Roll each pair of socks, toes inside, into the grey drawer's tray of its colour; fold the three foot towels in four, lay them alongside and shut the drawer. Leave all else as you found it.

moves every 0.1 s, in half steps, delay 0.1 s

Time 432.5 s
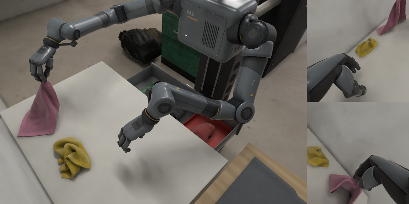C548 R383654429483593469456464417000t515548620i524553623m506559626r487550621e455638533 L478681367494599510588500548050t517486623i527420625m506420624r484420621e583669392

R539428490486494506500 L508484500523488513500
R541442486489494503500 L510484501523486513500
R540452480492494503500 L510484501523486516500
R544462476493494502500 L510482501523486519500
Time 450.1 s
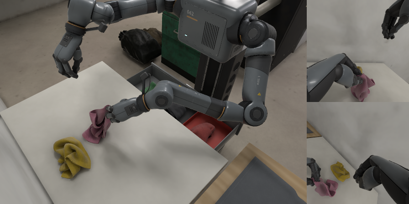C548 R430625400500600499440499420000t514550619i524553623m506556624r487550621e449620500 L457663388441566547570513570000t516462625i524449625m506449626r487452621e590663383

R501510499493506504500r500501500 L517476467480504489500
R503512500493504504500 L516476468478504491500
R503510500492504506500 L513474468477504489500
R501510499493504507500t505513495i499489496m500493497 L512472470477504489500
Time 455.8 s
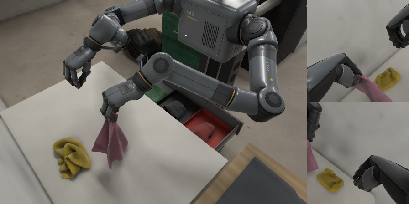C548 R430636398479596479431470434000t516540623i524551625m506551625r487551621e450632509 L464636362465593491580534549000t516461624i524449625m506449626r487452621e585631366

hold
hold
R500504503498498496500m500499499 L501498501499504499500
R500508503494496492500i500498499 L503496500499508499500
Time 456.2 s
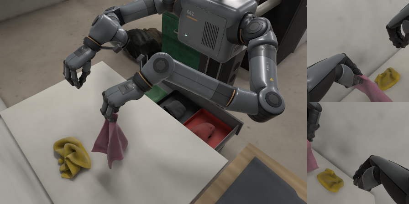C548 R430636398479596479431471434000t516541623i524551625m506551625r487551621e450632509 L464636362465593491580534549000t516461624i524449625m506449626r487452621e585631366

R500510503493496488500t501500500i500501500m500501500r500502500 L503494500500512500500
R500512503491496486500t500498500i500503500m500503500r500503500 L504494501500514500500
R502516504491494483500t501494500i501508500m500508500r499508500 L504494501500516500500
R502518504488494481500t501497501i500503500m500504500r500504500 L504494501499518499500
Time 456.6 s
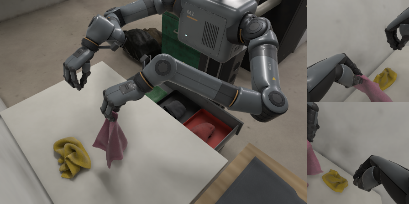C548 R430639398489596473431473433000t516540623i524553625m506552624r487553621e451634512 L464635362465594494584534541000t516461624i524449625m506449626r487452621e587630365

R500520506488494478500t500493501i501507500m500508500r499507500 L504492501497518500500
R502522507486494476500t500497500i500503500m500503500r500503500 L506490503499520501500
R502522507486494476500t500493500i501507500m500507500r499507500 L506490503500522500500
R502524507486494474500t500498500i500502500m500502500r500502500 L506490503499524499500
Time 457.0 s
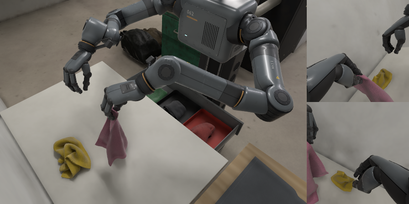C548 R431643399506593464430479432010t517534624i525560625m506560624r486560621e452638517 L465633363464593498589535528000t516461624i524449625m506449626r487452621e589628364

R500526506485494472500t500494500i501506500m500506500r499506500 L507490501499524499500
R502528504485494472500t500498500i500502500m500502500r500502500 L506490503500524500500
R502528504485494472500t500493500i501507500m500507500r499507500 L506488503499524501500
R502526507485496472500t500498500i500502500m500502500r500502500 L507488501497524500500
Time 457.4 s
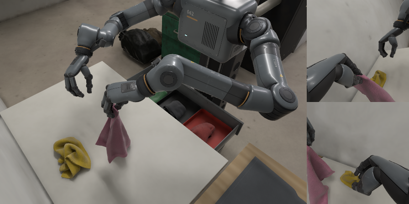C548 R432649400527585455430485430019t517529624i525565625m506565624r486565621e455644522 L467631363465594504593535511000t516461624i524449625m506449626r487452621e591626363

R502528507485496472500t500493500i501506500m500506500r499506500 L507490501499524499500
R503528506485496472500t500498500i500502500m500502500r500501500 L506490503500524500500
R502526504485498475500t500494500i501506500m500506500r499506500 L506492503500524500500
R502526504486498476500t500498500i500501500m500502500r500502500 L506492503499522499500
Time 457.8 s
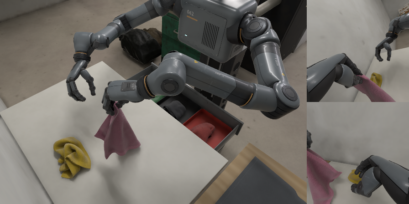C548 R433654401545572447430492429030t517524624i526570625m506570624r485570621e458649525 L468629364466594509594535494000t515461624i524449625m506449626r487452621e591624363

R502522504486498476500t500494500i501505500m500506500r499506500 L504492501497520500500
R504522504488498478500t500498500i500502500m500502500r500501500 L504492501499518501500e493492499
R502520504491498480500t500495500i500505500m500505500r500505500 L504494501500516500500
R502516504491500483500t500498500i500502500m500501500r500501500 L503494500499514499500
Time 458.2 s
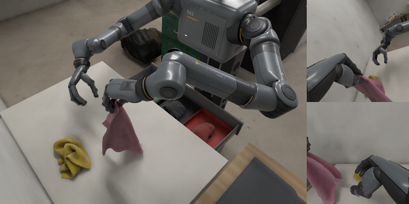C548 R434659401557558442430497428039t517520624i526574625m506575624r485575621e462653527 L469627364467594513592535480000t515461624i524449625m506449626r487452621e590623363

R501514501493500488500t500496500i500504500m500503500r500504500 L501494501500512500500
R501512501495500490500m500502500 L501494501500510500500
R501504501497500494500
L501500501
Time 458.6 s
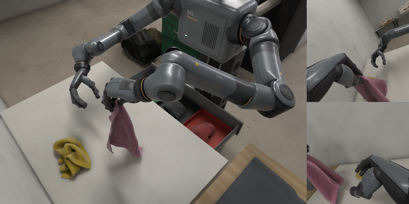C548 R434661402562550439430500428046t516516624i526578625m506578625r485578621e464656527 L469626364469594515590534472000t515461624i524449625m506449626r487452621e588622363

hold
R500500500
hold
hold
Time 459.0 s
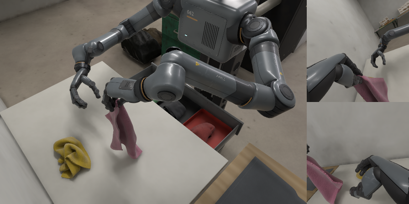C548 R435661402562550439430500428046t516516624i526578625m506578625r485578621e464656527 L469627365469594515590534472000t515461624i524449625m506449626r487452621e587622363

hold
hold
hold
hold
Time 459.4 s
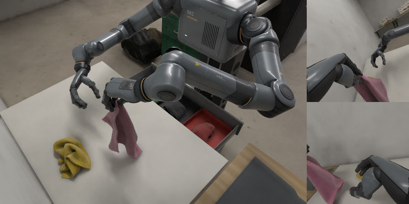C548 R435661402562550439430500428046t516516624i526578625m506578625r485578621e464656527 L469627365469594515590534472000t515461624i524449625m506449626r487452621e587622363

hold
hold
hold
hold
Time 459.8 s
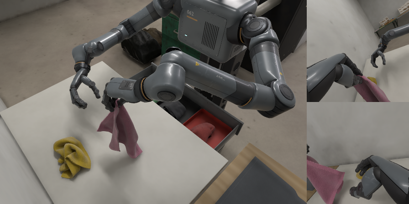C548 R435661402562550439430500428046t516516624i526578625m506578625r485578621e464656527 L469627365469594515590534472000t515461624i524449625m506449626r487452621e587622363

hold
hold
hold
hold
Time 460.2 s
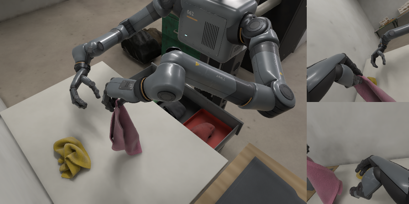C548 R435661402562550439430500428046t516516624i526578625m506578625r485578621e464656527 L469627365469594515590534472000t515461624i524449625m506449626r487452621e587622363

hold
hold
hold
hold
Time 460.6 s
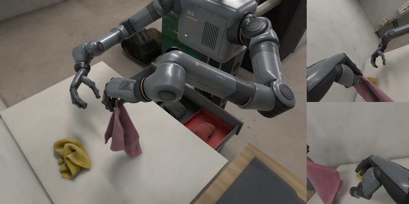C548 R435661402562550439430500428046t516516624i526578625m506578625r485578621e464656527 L469627365469594515590534472000t515461624i524449625m506449626r487452621e587622363

hold
hold
hold
hold
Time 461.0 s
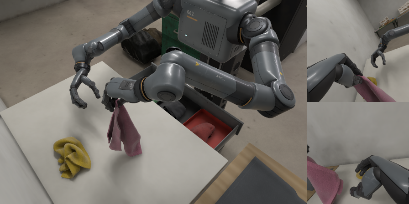C548 R435661402562550439430500428046t516516624i526578625m506578625r485578621e464656527 L469627365469594515590534472000t515461624i524449625m506449626r487452621e587622363

hold
hold
hold
hold
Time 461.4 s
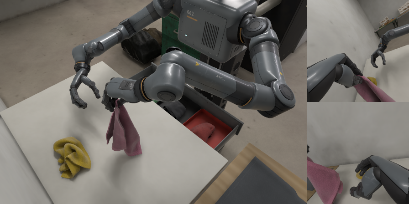C548 R435661402562550439430500428046t516516624i526578625m506578625r485578621e464656527 L469627365469594515590534472000t515461624i524449625m506449626r487452621e587622363

hold
hold
hold
hold
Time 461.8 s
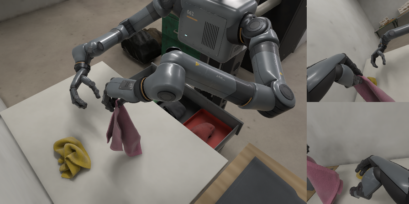C548 R435661402562550439430500428046t516516624i526578625m506578625r485578621e464656527 L469627365469594515590534472000t515461624i524449625m506449626r487452621e587622363

hold
hold
hold
hold
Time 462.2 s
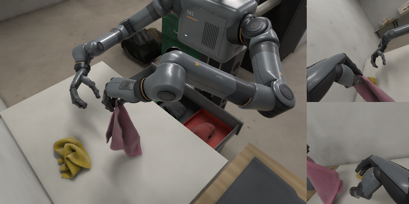C548 R435661402562550439430500428046t516516624i526578625m506578625r485578621e464656527 L469627365469594515590534472000t515461624i524449625m506449626r487452621e587622363

hold
hold
hold
L501494501500502500500
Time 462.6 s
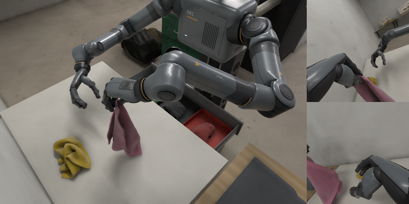C548 R435661402562550439430500428046t516516624i526578625m506578625r485578621e464656527 L469627365469594515590534472000t515461624i524449625m506449626r487452621e587622363

R500498503500498500500 L504486501500506500500
R502498504 L504480504500508500500
R502498504500498500500 L506478505500510500500
R503498506500496500500 L507478507500510500500
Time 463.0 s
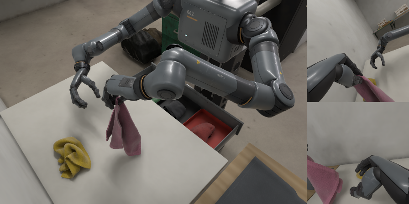C548 R435661402563550440431500428046t516516624i526578625m506578625r485578621e464656527 L470624365470594516588534468000t515461624i524449625m506449626r487452621e587621363

R502496507 L507478507500512500500
R502496507500496500500 L507482507500512500500
R502496507 L507486507500512500500
R502496507500496500500 L509492508500514500500
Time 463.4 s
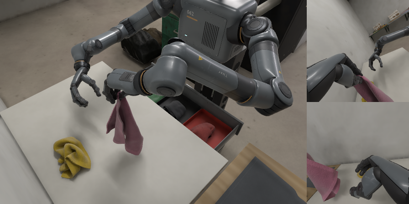C548 R435660404564549442433500426046t516516624i526578625m506578625r485578621e464656528 L472620367471594519585534461000t515461624i524449625m506449626r487452621e585620363

R504496507500496500500 L510496510500514500500
R503496508500496500500 L510498510500514500500
R503496508500496500500 L512498511500516500500
R502496507500494500500 L513498512500518500500
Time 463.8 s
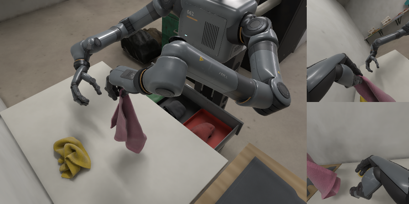C548 R436659405566550443435500424046t516515624i526578625m506578625r485578621e463656529 L474619369473594522581534452000t515461624i524449625m506449626r487452621e583620363

R502496507 L513498515500518500500
R503496508500496500500 L513500515500518500500
R504496507500496500500 L513498515500518500500
R503496506500496500500 L515498516500518500500
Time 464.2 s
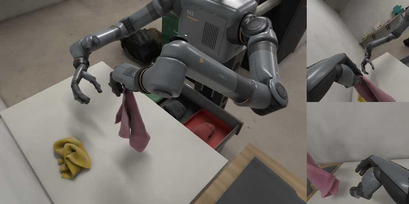C548 R436659407568550446438500422046t516515624i526578625m506578625r485578621e463655530 L477619372476594525573535442000t515461624i524449625m506449626r487452621e582620364

R502496507500496500500 L513498515500518500500
R502496507500496500500 L512500514501516499500
R502496507500496500500 L512500514501516499500
R502496504 L512500514500514500500
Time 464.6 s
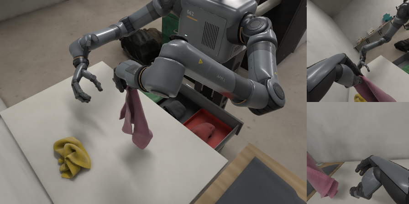C548 R437658408569550448440500420046t516515624i526578625m506578625r485578621e463655530 L480618375479594528566535433000t515461624i524449625m506449626r487452621e580620364

R502498504500498500500 L512500511500512500500
R502498504 L510500510499510499500e500496500
R502498504500498500500 L507498507500510500500e500494500
hold
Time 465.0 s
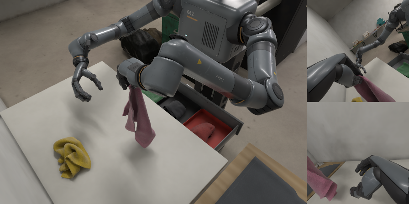C548 R437657409570550449441500419046t516515624i526578625m506578625r485578621e463654530 L482618378482594529559534427000t515461624i524449625m506449626r487452621e579620364

hold
hold
L500500500
hold
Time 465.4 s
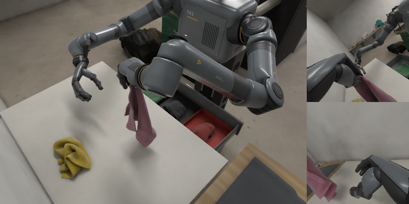C548 R437657409570550449442500419046t516515624i526578625m506578625r485578621e463654530 L482618378482594530558535426000t515461624i524449625m506449626r487452621e579620364

hold
hold
hold
hold
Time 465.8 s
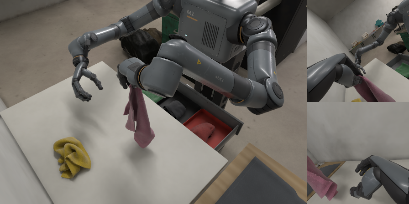C548 R437657409570550449442500419046t516515624i526578625m506578625r485578621e463654530 L482618378483594530558535426000t515461624i524449625m506449626r487452621e579620364

hold
hold
hold
hold
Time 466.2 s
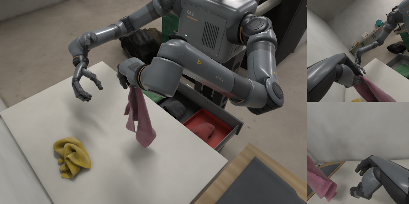C548 R437657409570550449442500419046t516515624i526578625m506578625r485578621e463654530 L482618378483594530558535426000t515461624i524449625m506449626r487452621e579620364

hold
hold
hold
hold
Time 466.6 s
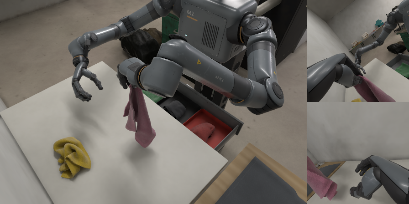C548 R437657409570550449442500419046t516515624i526578625m506578625r485578621e463654530 L482618378483594530558535426000t515461624i524449625m506449626r487452621e579620364

hold
hold
hold
hold
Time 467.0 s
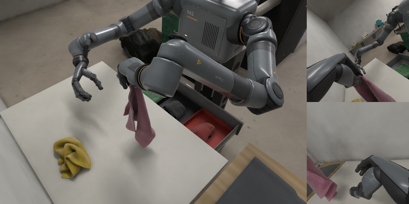C548 R437657409570550449442500419046t516515624i526578625m506578625r485578621e463654530 L482618378483594530558535426000t515461624i524449625m506449626r487452621e579620364

hold
hold
hold
hold
hold
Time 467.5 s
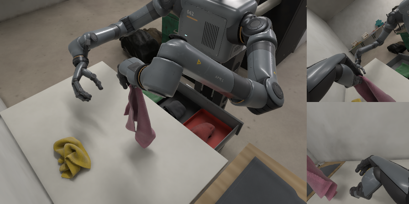C548 R437657409570550449442500419046t516515624i526578625m506578625r485578621e463654530 L482618378483594530558535426000t515461624i524449625m506449626r487452621e579620364

hold
hold
hold
hold
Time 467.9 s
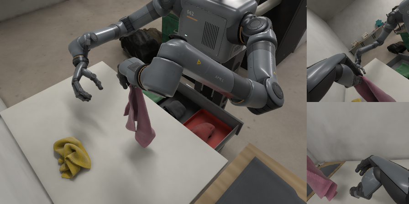C548 R437657409570550449442500419046t516515624i526578625m506578625r485578621e463654530 L482618378483594530558535426000t515461624i524449625m506449626r487452621e579620364

hold
hold
L499500501494498503500
L497500500492494506500
L496500499489492509500
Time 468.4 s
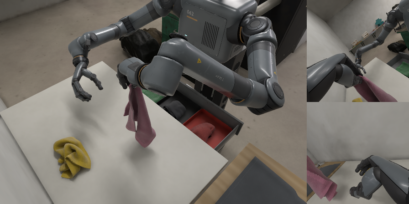C548 R437657409570550449442500419046t516515624i526578625m506578625r485578621e463654530 L482618378481594528559534426000t515461624i524449625m506449626r487452621e580620364

L494500497486492512500
L493500496482490513500
L491500497481488515500
L490500499479488516500
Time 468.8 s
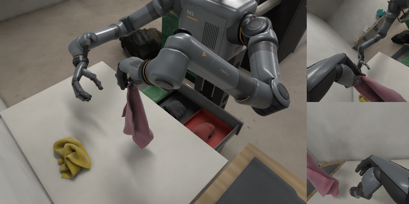C548 R437657409570550449442500419046t516515624i526578625m506578625r485578621e463654530 L480618377471594515561531427000t515461624i524449625m506449626r487452621e583620363

L490502496478486518500
L490502496475486518500
L489502495475486518500
L487502496474486519500
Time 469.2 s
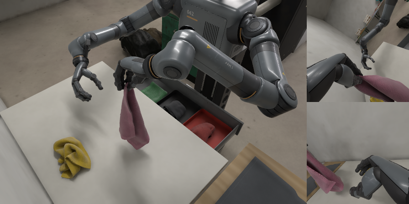C548 R437657409570550449442500419046t516515624i526578625m506578625r485578621e463654530 L477619375459591495565526428000t515461624i524449625m506449626r487452621e589621363

L487504496472486518500
L487502496471486519500e523498499
L487502496471486519500
L487504496472488518500
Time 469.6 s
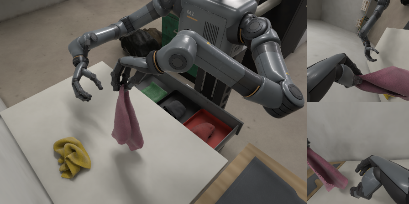C548 R437657409570550449442500419046t516515624i526578625m506578625r485578621e463654530 L474619373448581472569521431000t515461624i524449625m506449626r487452621e594622363

L487504496472488518500
L486504495472490518500
L487504496474490516500
L489502498475490515500
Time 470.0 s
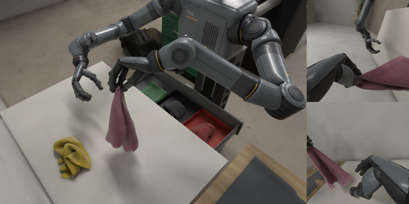C548 R437657409570550449442500419046t516515624i526578625m506578625r485578621e463654530 L471620372442566453572516433000t515461624i524449625m506449626r487452621e596624363

L490504496478492512500
L490504496479494511500
L491502495482494511500
L494502497486494509500
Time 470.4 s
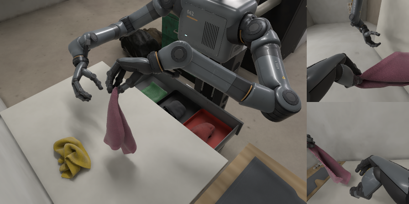C548 R437657409570550449442500419046t516515624i526578625m506578625r485578621e463654530 L468620370439552440575512435000t515461624i524449625m506449626r487452621e595629364

L496502499489496506500
L497500500492498503500
hold
L500500500
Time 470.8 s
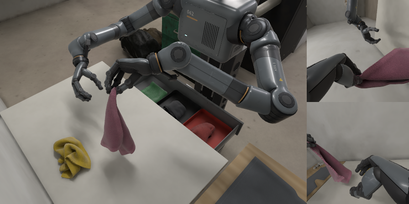C548 R437657409570550449442500419046t516515624i526578625m506578625r485578621e463654530 L467620370439545435576510436000t515461624i524449625m506449626r487452621e594632365

hold
hold
hold
hold
